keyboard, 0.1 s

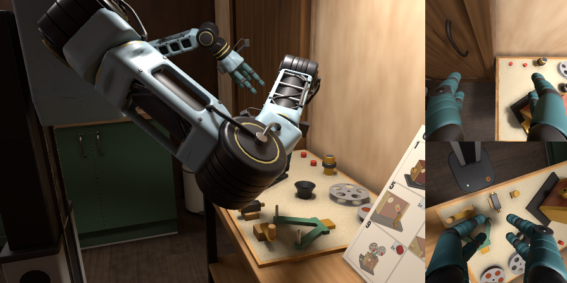R 116 302 734, -19 95 25, 11 -23 97, 33, tips 19 -25 131, 19 25 131, -19 25 131, -19 -25 131. L 121 187 1203, 62 77 15, 24 0 -97, 112, tips 19 66 131, 19 -66 131, -19 -66 131, -19 66 131. Base. Camera 456, -1 31 95, 100 5 0

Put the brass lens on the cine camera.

R> a5 f6 w14 k1 q6 l1
